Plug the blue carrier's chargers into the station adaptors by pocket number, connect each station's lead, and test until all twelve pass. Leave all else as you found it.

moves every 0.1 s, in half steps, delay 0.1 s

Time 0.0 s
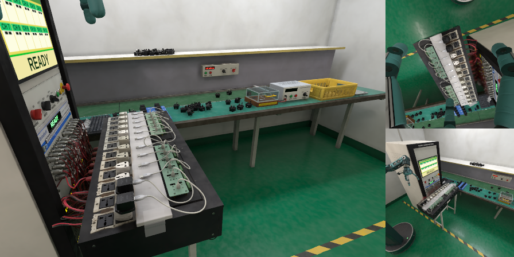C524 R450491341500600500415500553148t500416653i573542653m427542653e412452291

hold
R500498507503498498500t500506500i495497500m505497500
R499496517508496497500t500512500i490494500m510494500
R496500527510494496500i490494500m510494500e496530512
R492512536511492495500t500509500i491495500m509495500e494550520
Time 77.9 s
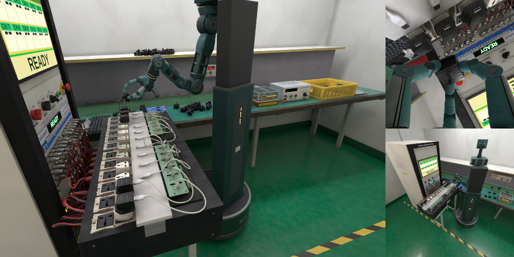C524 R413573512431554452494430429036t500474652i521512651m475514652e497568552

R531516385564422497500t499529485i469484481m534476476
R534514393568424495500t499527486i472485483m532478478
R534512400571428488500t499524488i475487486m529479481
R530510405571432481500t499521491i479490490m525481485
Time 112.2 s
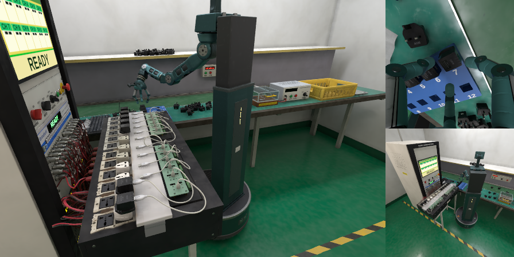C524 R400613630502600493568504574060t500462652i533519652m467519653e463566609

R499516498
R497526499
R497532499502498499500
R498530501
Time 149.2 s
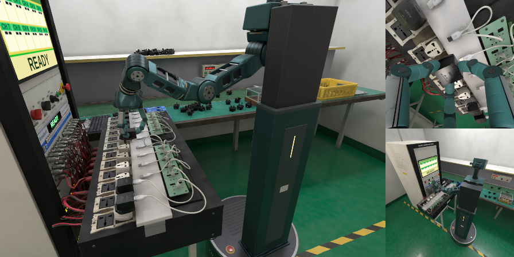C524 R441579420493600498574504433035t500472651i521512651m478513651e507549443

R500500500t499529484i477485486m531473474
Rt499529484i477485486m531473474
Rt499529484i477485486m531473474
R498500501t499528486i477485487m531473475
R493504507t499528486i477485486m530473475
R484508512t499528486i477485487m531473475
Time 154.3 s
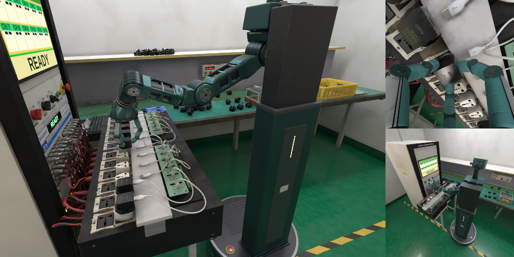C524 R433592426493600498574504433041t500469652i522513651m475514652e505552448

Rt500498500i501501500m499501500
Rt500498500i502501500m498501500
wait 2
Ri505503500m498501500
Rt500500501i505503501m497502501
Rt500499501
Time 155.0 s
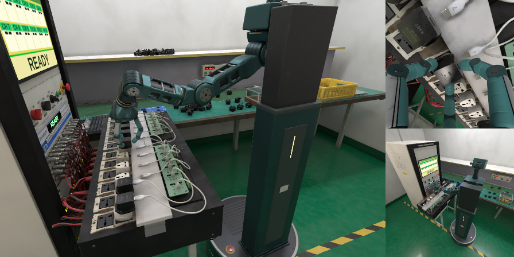C524 R433592426493600498574504433047t500467652i527515652m473516652e505552448

Ri503502501
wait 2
R500496500t500496500i503502500m497502500
R500488500t500495500i504502500m496502500
R500478500502500499500t500496500
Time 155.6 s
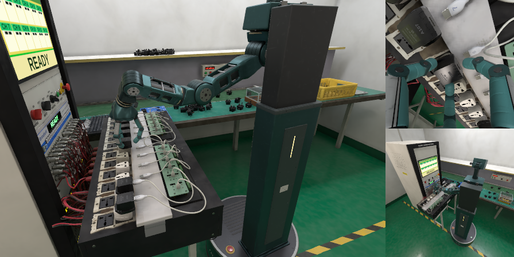C524 R433591426493600498574504433054t500465652i531518653m470518653e505551448

R500468500501502497500
R499462506496512493500
R494458513489528490500
R482462521479548490500
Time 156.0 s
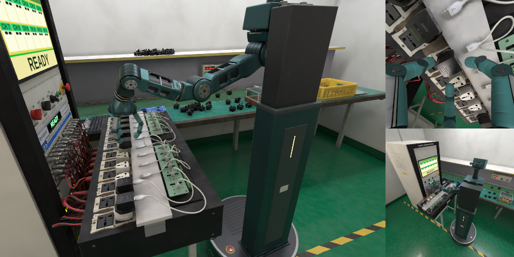C524 R433584427496600496570500429060t500462652i533519653m467519653e502543449

R468468525467564493500
R453472535461576501500
R443474541457584511500
R438474551456590514500
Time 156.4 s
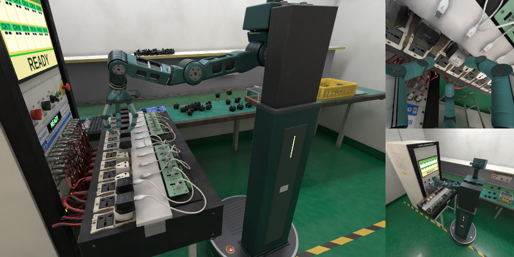C524 R425577432491596475529478407060t500462652i533519653m467519653e495530457

R435476563458592512500
R437474576463592512500
R442478584466592510500
R450484589468586506500
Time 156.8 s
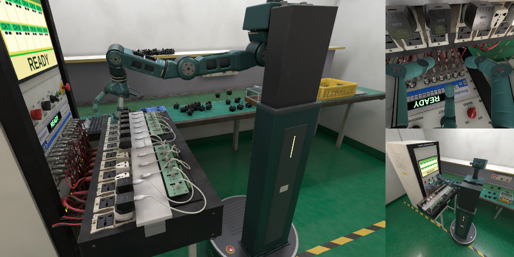C524 R411572446460584465470451418060t500462652i533519653m467519653e491530469

R461488584472576504500
R473492565481558503500
R483496544489538502500
R492498521496518500500
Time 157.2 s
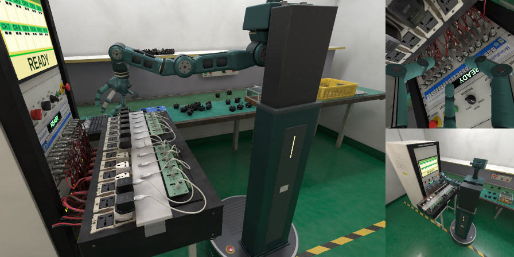C524 R403570462442577475438438451060t500462652i533519653m467519653e489529477

hold
hold
hold
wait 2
R501498497
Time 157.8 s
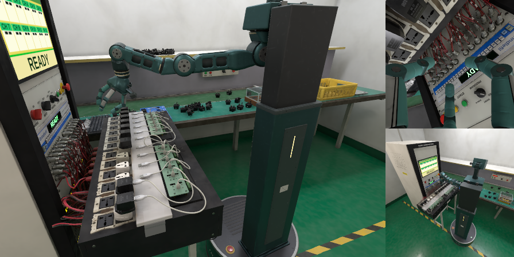C524 R402569464441577477436438455060t500462652i533519653m467519653e489528478

hold
hold
hold
R500500500 B503500500
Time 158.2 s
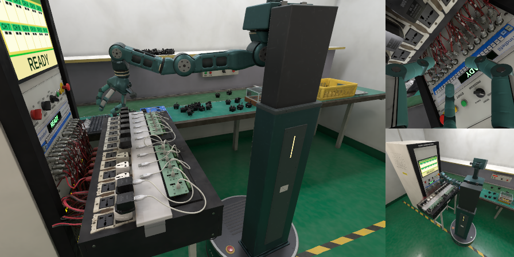C524 R402569463441577477436438455060t500462652i533519653m467519653e489528477

B511500500
B522500501
B534500501
B545500501
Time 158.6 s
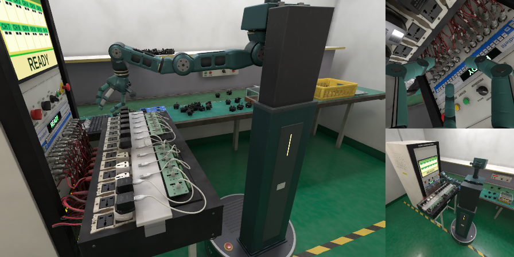C524 R399569470441577477436438454060t500462652i533519653m467519653e486528485

B554500502
B560500502
B565500502
B567500502
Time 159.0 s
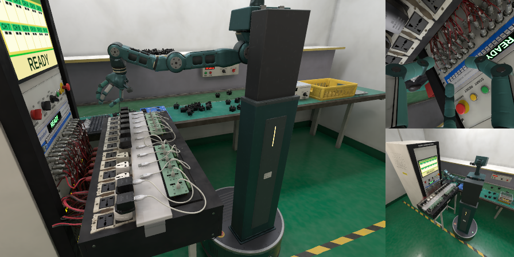C524 R389569493441577477437438454060t500462652i533519653m467519653e476528508

B566500502
B564500502
B559500501
B553500501
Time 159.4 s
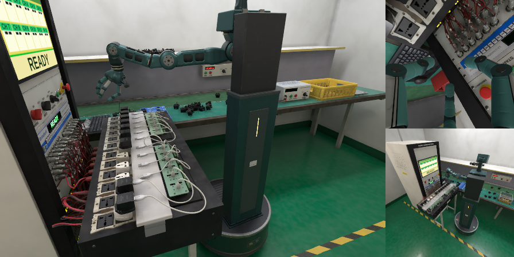C524 R378569518441577476437438454060t500462652i533519653m467519653e465528532

B543500501
B533500501
B521500500
B510500500
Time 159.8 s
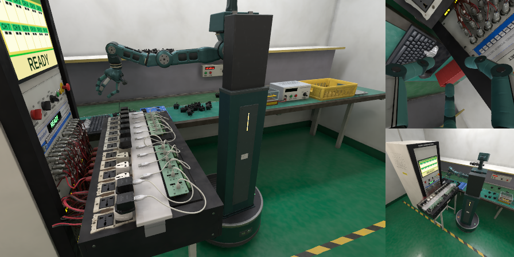C524 R372569531441577476437438454060t500462652i533519653m467519653e459528546

hold
hold
hold
hold
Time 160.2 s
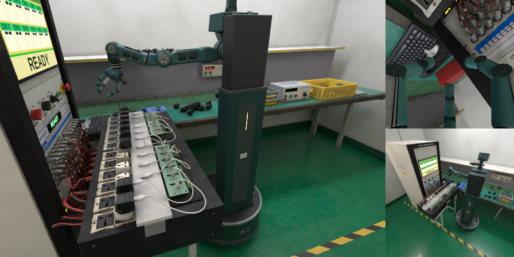C524 R372569530441577476437438454060t500462652i533519653m467519653e459528546

hold
hold
hold
hold
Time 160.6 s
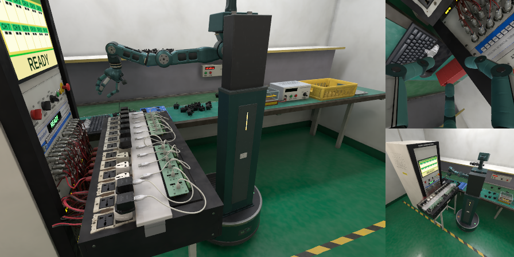C524 R372569531441577476437438454060t500462652i533519653m467519653e459528546

R498506515497512499500
R494512535493526500500
R490520566486548500500
R488524593477568498500
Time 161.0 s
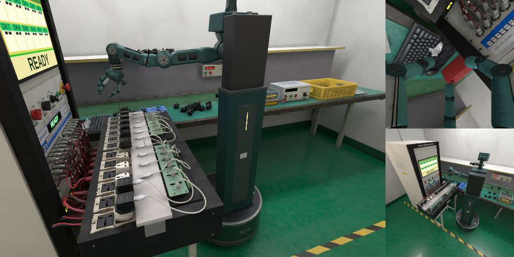C524 R371572538437576484429436470060t500462652i533519653m467519653e459530550

R493526616473584496500
R502522627472594494500
R514516626471598492500
R524510623470598491500
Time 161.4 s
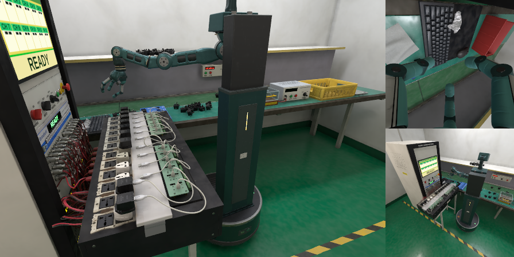C524 R371576565439578511428439533060t500462652i533519653m467519653e459533562

R535512618471596488500
R547516610470596483500
R557526597468596480500
R564536585466594477500
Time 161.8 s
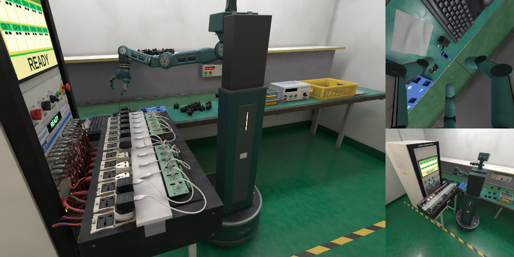C524 R381580588463589528466459585060t500462652i533519653m467519653e460534575

R571552571465592475500
R574564557466592472500
R577578539462588470500
R576586525461584473500
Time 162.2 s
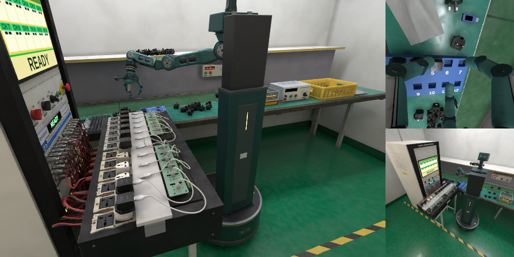C524 R398594600499599515523485596060t500462652i533519653m467519653e465540586

R565586516467574485500
R550580508475562497500
R531560504484544505500
R514536500494526509500
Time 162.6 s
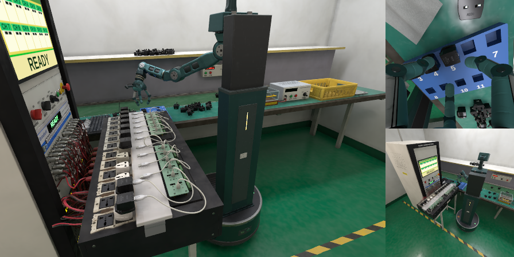C524 R409610602506600494564501577060t500462652i533519653m467519653e476562591

R504516500500512507500
hold
hold
hold
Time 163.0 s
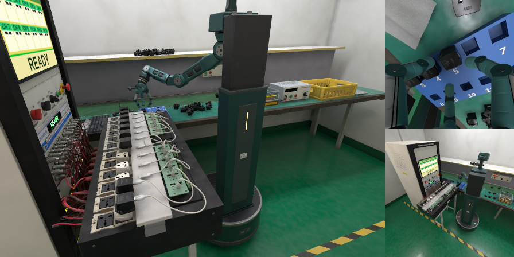C524 R409612602502600493568503574060t500462652i533519653m467519653e479566590

hold
R500508500500500500500
R498518501500502500500
R497528502
R497534502500502500500
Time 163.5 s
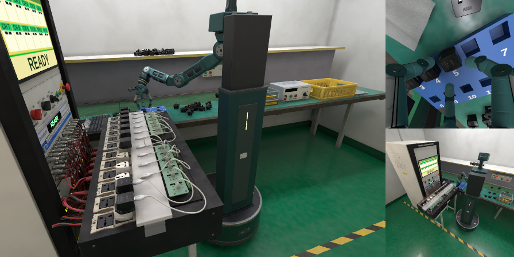C524 R409616602502600493568503573060t500462652i533519653m467519653e479566590

R498532501
R500528500
R500520500
R500514500
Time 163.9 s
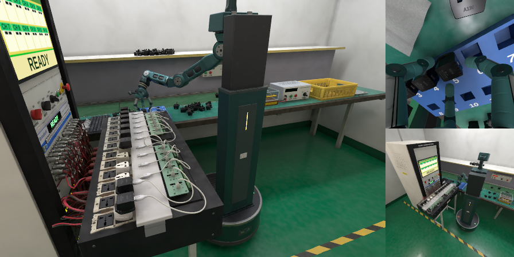C524 R409622602502600493569503573060t500462652i533519653m467519653e479567590

R500506500
hold
hold
Rt500505500i495497500m505497500
hold
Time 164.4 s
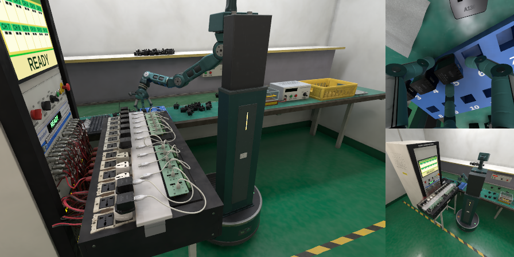C524 R409622602502600493569503573060t500462652i533519653m467519653e479567590

Rt500505500
Rt500505500i495497500m505497500
Rt500505500i495497500m505497500
Rt500505500m505497500
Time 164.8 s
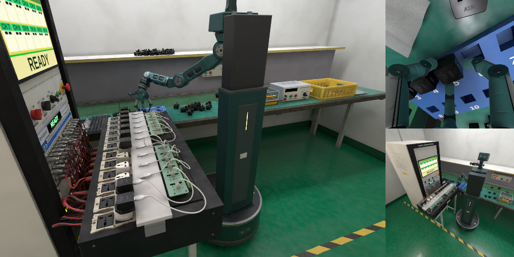C524 R409622602502600493569503573046t500468652i527516653m473516653e479567590

Rt500505500i495497500m505497500
Rt500499500i495497500m500500499
Rt500502499i499499499m503499499
Rt500513495i486492493m516490492
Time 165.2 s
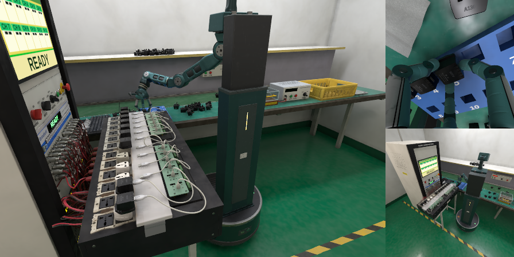C524 R409622602502600493569503573041t500470653i523513653m474515653e479567590

Rt500524489i475485485m529483484
Rt500525489i473485484m530483483
R500500500i475486486
Rt500523490m528483484
Rt500522491i478487488m526484486
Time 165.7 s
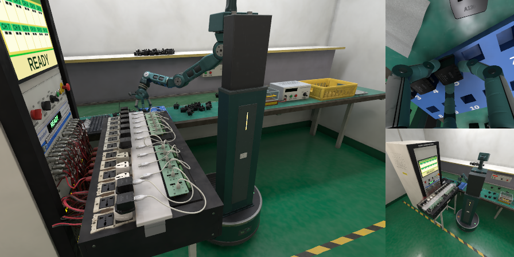C524 R409622602502600493569503573036t500472652i521512651m476514652e479567590

Rm526484486
Rm526484485
R500498500
R500494500m526483485
R500486500m526483485
R500478500m526483485
R500466500m526483485
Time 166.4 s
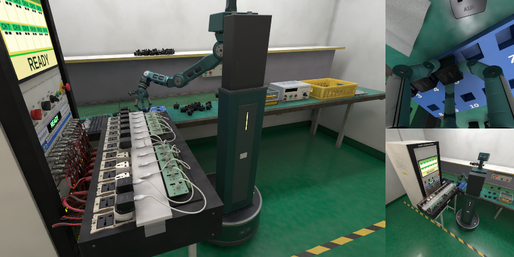C524 R409620602502600493569503573036t500472652i521512651m476514652e479567590

R500454500m526483485
R493438497502492496500t500522490m526483485
R483422492505478492500m526483485
R466408484513460494500t500523489i477486486m527482483
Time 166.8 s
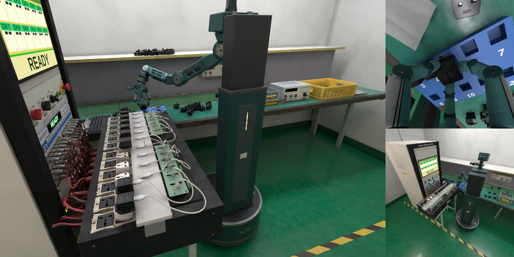C524 R407607601505600495563500577036t500472652i521512651m476514652e475560590

R449402476523444499500t500522490i478487488m526482485
R435402465533430510500t500523490i477486487m527481484
R427408456536422522500m527481484
R425418446535418530500t500526488i473484484m530479481
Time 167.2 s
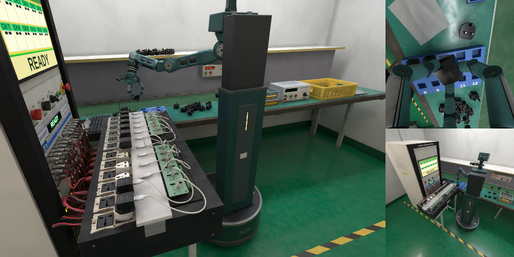C524 R394587595495598518521484596036t500472652i521512651m477514652e463537583

R426426433535414530500t500529485i470483480m533478477
R432436415534412528500t500528486i472483481m532478478
R440450403531412523500i471483481m533478478
R452462391529412519500t500530484i469482479m534477475
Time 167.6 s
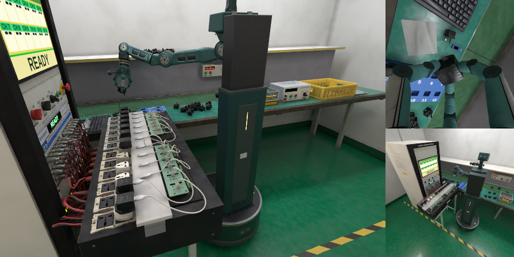C524 R378574579461588527466459585035t500473652i520512651m477513652e459530570

R461474383528412518500m534477476
R473486384526418514500m534476476
R482492390522426512500i470482480m534476476
R491496411517440508500m534476476
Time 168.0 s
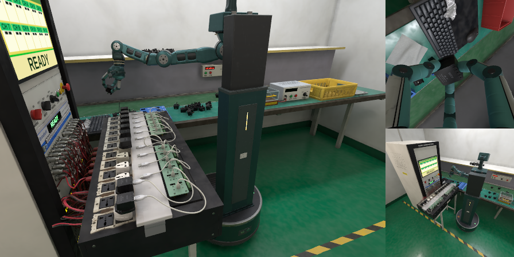C524 R371569554439579511432441543035t500473652i520512651m477513652e458530557

R495500439512458504500m534476476
R498500468506478501500t499527486i472484482m532477478
R500498486t499521491i479488489m525481485
R499498498500498500500m525481485
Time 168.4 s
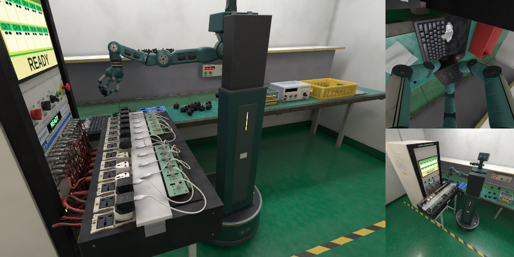C524 R370569545436577503426438525035t500473652i520512651m477514652e458528552

Rm525480485
R501500502t499522490m525480485
Rm525480485
Rm525480485
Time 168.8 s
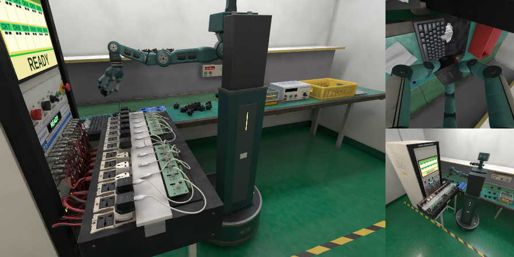C524 R370569545436577503426438525036t500472652i520512651m477514652e458528552

Rt499522490m525480485
Rt499522490i479488489m525480485 B498500499
Rt499522490m525480485 B492500496
Rt499522490m525480485 B482500492
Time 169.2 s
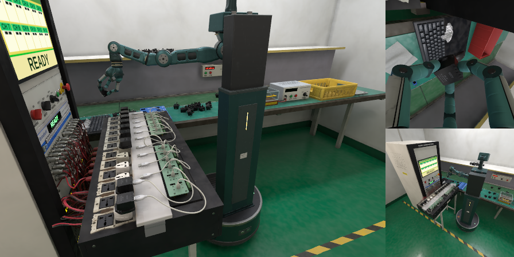C524 R371570545436577503426438526036t500472652i520512651m477514652e459528552

Rt499522490m525480485 B472500487
Ri480488489m525480484 B463501483
Rm525480484 B456501479
R502498499t499523490m525479484 B449501477
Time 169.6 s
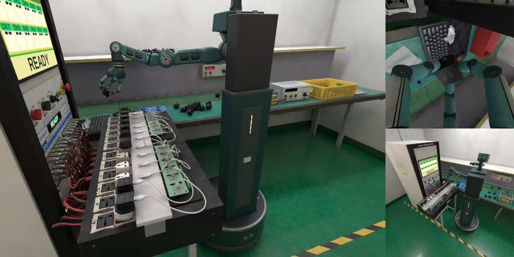C524 R377569540437577506427438529036t500472652i521512651m477514652e465528543

Rt499523490m525479484 B442501474
Rt499523490m525479484 B436502470
R502498496t499523490m525479484 B433502469
R502498499m525479484 B430502469
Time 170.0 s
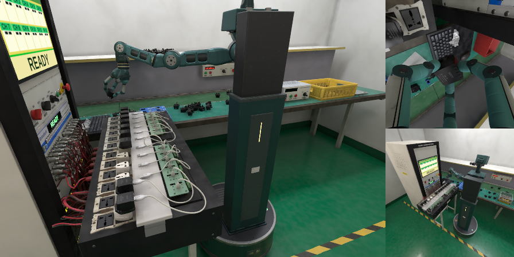C524 R387569530437577512430438535036t500472652i521512651m477514652e475528525

Rm525479484 B429502469
Rm525479484 B430502467
Rt499523490i480488490m525479484 B431502468
Rt499523490i481488490m525479484 B433502470
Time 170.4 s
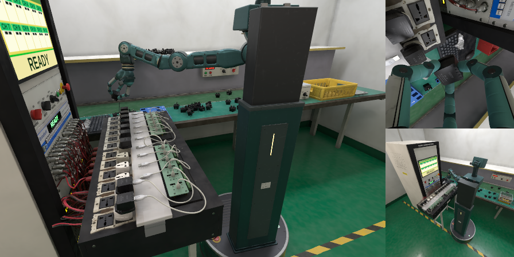C524 R397569518439577517434438541036t500472652i521512651m477514652e485528505

Rm525479484 B437502472
Rm525479484 B443502474
Rm525479484 B450501477
Rm525479484 B457501482
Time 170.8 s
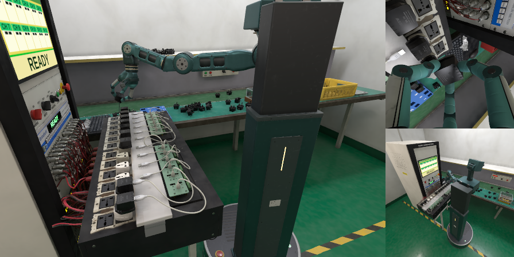C524 R405569507440577522437438546036t500472652i521512651m477514652e491528487

R498502501t499523489m525478484 B465501485
Rt499523489m525478484 B474501488
Rt499523489i481489490m525478484 B483501493
Rt499523489m525478484
